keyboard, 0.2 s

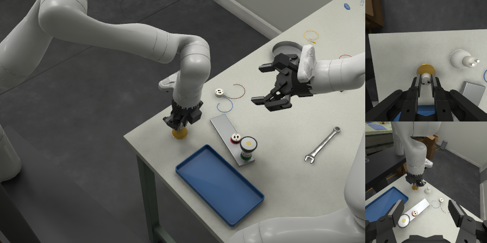R 197 797 728, -75 55 37, 27 -25 93, 85. L -4 1015 773, -11 98 14, 78 0 62, 20. Camera 1073, 0 79 61, 100 0 0

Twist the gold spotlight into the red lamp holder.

R> w4 k2 j4 L> r18 k1 q1 x19
